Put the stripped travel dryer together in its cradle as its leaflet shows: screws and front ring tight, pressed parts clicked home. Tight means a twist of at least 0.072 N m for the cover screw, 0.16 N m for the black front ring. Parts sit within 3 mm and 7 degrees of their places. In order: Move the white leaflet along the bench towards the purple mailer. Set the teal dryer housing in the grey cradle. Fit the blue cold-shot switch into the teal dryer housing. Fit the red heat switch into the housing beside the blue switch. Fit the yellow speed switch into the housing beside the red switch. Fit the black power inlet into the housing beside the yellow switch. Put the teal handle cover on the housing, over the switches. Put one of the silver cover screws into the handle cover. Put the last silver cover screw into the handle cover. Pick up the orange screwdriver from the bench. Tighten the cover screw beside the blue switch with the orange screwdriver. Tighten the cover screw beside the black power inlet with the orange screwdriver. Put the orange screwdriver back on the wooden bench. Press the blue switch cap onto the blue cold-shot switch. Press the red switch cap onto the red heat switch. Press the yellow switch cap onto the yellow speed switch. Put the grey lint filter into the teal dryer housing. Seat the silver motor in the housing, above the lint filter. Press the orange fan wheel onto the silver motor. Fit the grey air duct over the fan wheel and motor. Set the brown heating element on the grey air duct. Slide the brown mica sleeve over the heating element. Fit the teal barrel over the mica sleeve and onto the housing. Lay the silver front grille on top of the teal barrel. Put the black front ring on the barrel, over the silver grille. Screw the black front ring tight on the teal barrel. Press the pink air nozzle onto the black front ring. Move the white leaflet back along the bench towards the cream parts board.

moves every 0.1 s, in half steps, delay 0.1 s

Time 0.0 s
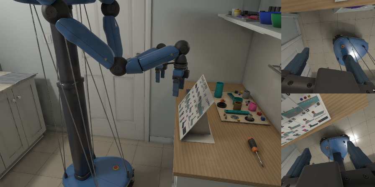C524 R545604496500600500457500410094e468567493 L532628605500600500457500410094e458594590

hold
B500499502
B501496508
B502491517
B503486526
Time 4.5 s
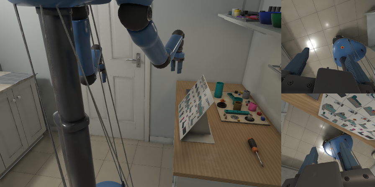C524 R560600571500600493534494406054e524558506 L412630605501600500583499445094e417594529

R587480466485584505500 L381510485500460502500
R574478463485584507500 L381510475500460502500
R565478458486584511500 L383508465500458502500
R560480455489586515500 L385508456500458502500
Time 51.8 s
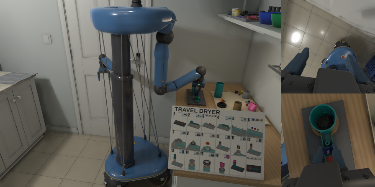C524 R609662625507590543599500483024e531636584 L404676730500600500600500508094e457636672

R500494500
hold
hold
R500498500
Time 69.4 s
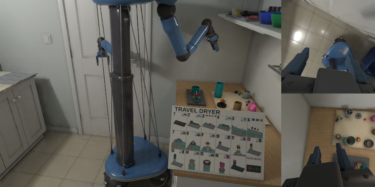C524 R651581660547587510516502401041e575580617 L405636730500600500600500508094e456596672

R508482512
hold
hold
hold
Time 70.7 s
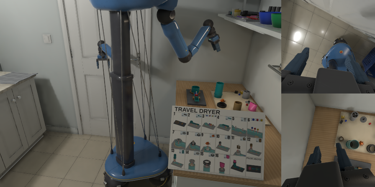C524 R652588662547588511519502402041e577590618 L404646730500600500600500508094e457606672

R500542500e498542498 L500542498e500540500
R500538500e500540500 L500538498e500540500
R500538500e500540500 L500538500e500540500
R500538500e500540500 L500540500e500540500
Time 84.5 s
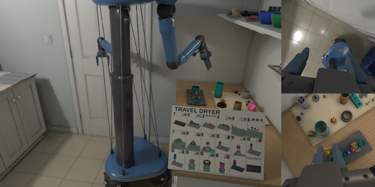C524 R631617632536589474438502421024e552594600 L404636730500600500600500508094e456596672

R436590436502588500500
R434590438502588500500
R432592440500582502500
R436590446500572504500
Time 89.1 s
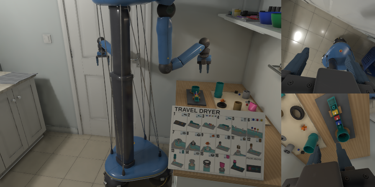C524 R618613617521596521409511540041e538596586 L404636730500600500600500508094e456596672

R536384520540514474500
R530402516530508480500
R524422510520506486500
R518446506512504492500
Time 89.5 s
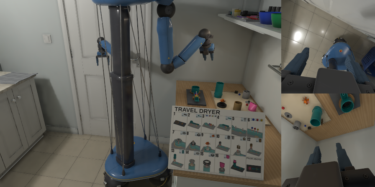C524 R625588621540581543416514552041e544596586 L404636730500600500600500508094e456596672

R510466504506502496500
R504484502
hold
hold
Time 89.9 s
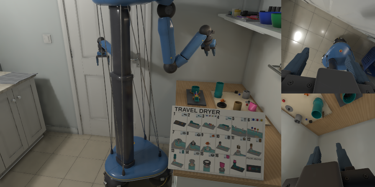C524 R626584621542579545416515553041e547596587 L404636730500600500600500508094e456596672

hold
R500504500 L500504500
R502512500e500512500 L500512500e500512500
R500520500e502522500 L500520500e500522500
R500528500e502530500 L500528500e500532500
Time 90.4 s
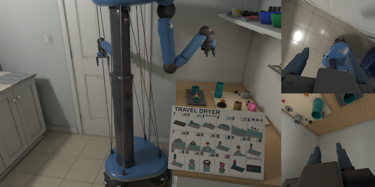C524 R626587621542579545416515553041e547598587 L404639730500600500600500508094e456598672

R500536500e500536500 L500536500e500536500
R500542500e498540500 L500544500e500540500
R500548500e492542498 L500550500e502540498
R500548500e492540498 L500546500e502540498
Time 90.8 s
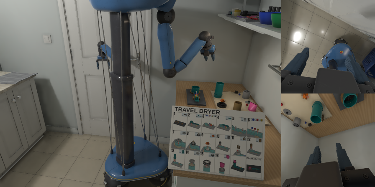C524 R626596621542579545416515553041e546607587 L404649730500600500600500508094e457607672

R500542500e498540500 L500540498e500540500
R500538500e502540500 L500538500e500540500
R500538500e502540500 L500538500e500540500
R500538500e500540500 L500540500e500540500
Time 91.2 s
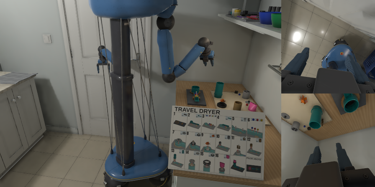C524 R626606621542579545416515553041e545616587 L404658730500600500600500508094e457616672

R500538500e502540500 L500538500e500540500
R500540500e500540500 L500540500e500540500
R500538500e502540500 L500538500e500540500
R500540500e500540500 L500540500e500540500
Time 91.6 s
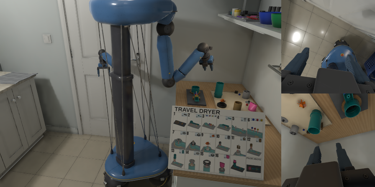C524 R626615621542579545416515553041e545625587 L404667730500600500600500508094e457625672

R500540500e500540500 L500540500e500540500
R500538500e502540500 L500538500e500540500
R500538500e500540500 L500540500e500540500
R500538498e500540500 L500538500e500540500
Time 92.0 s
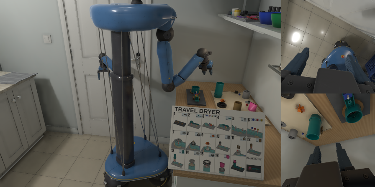C524 R626624621542579545416515553041e545634587 L404676730500600500600500508094e457634672

R500540498e500540500 L500540500e500540500
R500538500e502540500 L500538500e500540500
R500540500e500540500 L500538500e500540500
R500540500e500540500 L500540500e500540500
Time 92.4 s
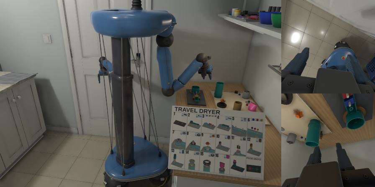C524 R626631621542579545416515553041e545640587 L404683730500600500600500508094e457640672

R500538500e500540500 L500540500e500540500
R500540500e500540500 L500540498e500540500
R500540500e498540500 L500540498e500540500
R500540500e500540500 L500538500e500540500
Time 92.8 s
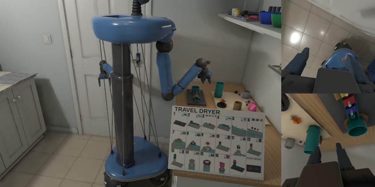C524 R626640621542579545416515553041e545649587 L404693730500600500600500508094e457649672

R500538500e500540500 L500538500e500540500
R500538500e502540500 L500538500e500540500
R500536500e502540500 L500538500e500540500
R500532500e506540500 L500532500e498540502
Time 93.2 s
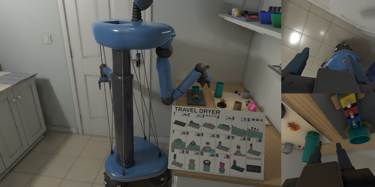C524 R626650621542579545416515553041e546660587 L405702730500600500600500508094e457661672

R500524500e510536502 L500524500e498536502
R500516500e506522502 L500516500e498524502
Re500508500
hold
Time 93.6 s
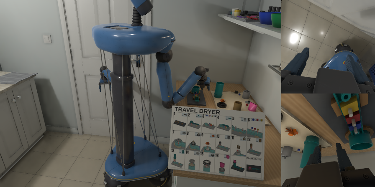C524 R626654621542579545416515553041e547665587 L405706730500600500600500508094e456666672

hold
hold
hold
R494498518500500498500
R486494542502500494500
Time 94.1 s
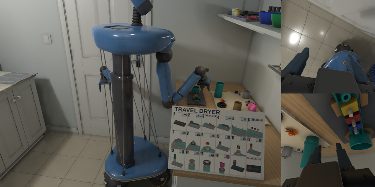C524 R626654622542579545416515553041e546665587 L405706730500600500600500508094e457666672

R476488570502498490500
R468482592504498488500
R462480608506498484500
R458478616506498482500
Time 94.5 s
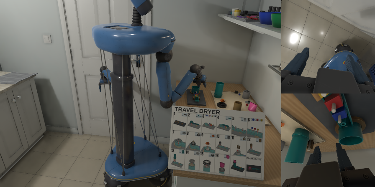C524 R621651636547575546417519552041e543666589 L404706730500600500600500508094e457666672

R454474616504498482500
R454470616504496482500
R452466616504496482500
R456464612502498486500
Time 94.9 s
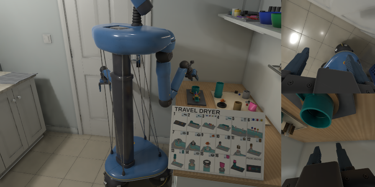C524 R610645665557566549420530552041e543665596 L405706730500600500600500508094e457666672

R468464606496498496500
R484466596492498508500
R514474572488502518500
R544482544486504526500 L500500500
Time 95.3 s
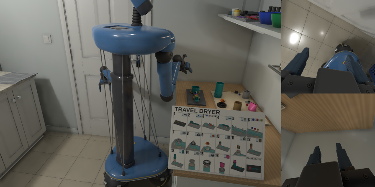C524 R605638685558566548420533550041e548661612 L404706730500600500600500508094e457666672

R578494512490502528500
R602506484494502526500
R612516464498504520500
R612522454500504516500
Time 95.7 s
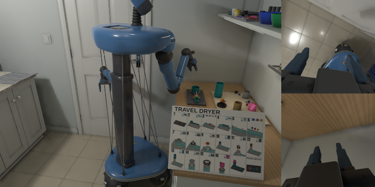C524 R623637688543581540416520550041e568650624 L404706730500600500600500508094e456666672

R610526448502502514500
R608528446502502512500
R608530442500502510500
R608530442500502508500
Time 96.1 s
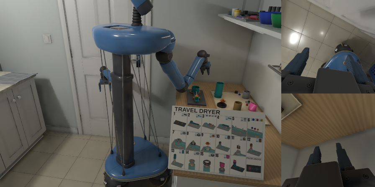C524 R648643677535585540415510552041e581646617 L404706730500600500600500508094e456666672

R606532440500502508500
R606534440500502508500
R606534440500502506500
R606534440498502506500
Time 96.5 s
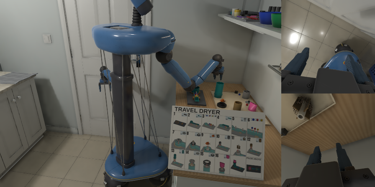C524 R672651664529587539415504553041e594639611 L404706730500600500600500508094e456666672

R602534440498500506500
R594532444498500504500
R580530452498502504500
R564526464498502502500
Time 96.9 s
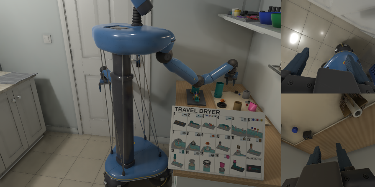C524 R694658651524589538415500553041e607626606 L405706730500600500600500508094e456666672

R542520476498500500500
R524516488
R510510496
hold
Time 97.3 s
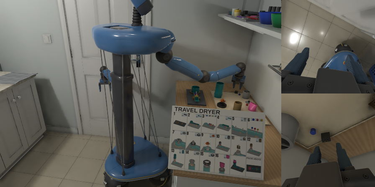C524 R702663646523590537416500553041e611620605 L404706730500600500600500508094e457666672

hold
hold
R500512502
R500524502500502500500
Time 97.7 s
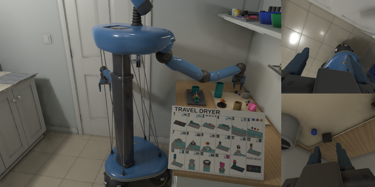C524 R702663646524590537416500554041e611621605 L404706730500600500600500508094e457666672

R498528500
R500524500
R500518500
R500510500
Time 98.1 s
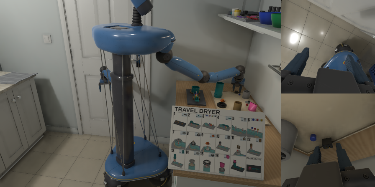C524 R702668646524590537416500554041e611622605 L404706730500600500600500508094e457666672

hold
hold
R500498500500500500460
hold
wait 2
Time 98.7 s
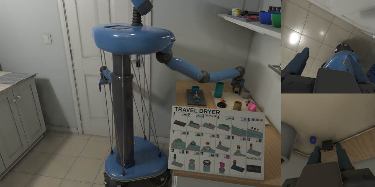C524 R702670646524590537416500554041e611622605 L404706730500600500600500508094e457666672

hold
hold
hold
hold
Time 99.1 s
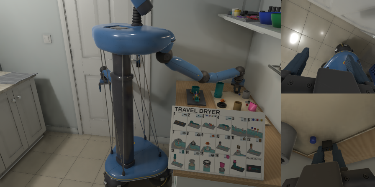C524 R702670646524590537416500554024e611622605 L404706730500600500600500508094e457666672

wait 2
R496480500
R490458502
R466448510500496500500
R440446520500492502500
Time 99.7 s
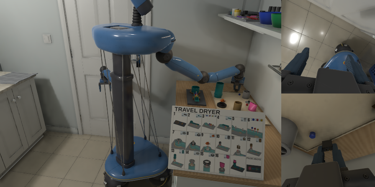C524 R699662647524590537415500553024e609625605 L405706730500600500600500508094e457666672

R414450528500488502500
R400454532500486500500
R406468530500488502500
R424480524500490502500
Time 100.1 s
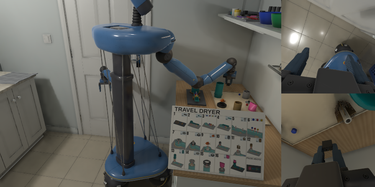C524 R681653653522590539412501547024e601633607 L404706730500600500600500508094e457666672

R446490516500492502500
R466496510
R484498506
hold
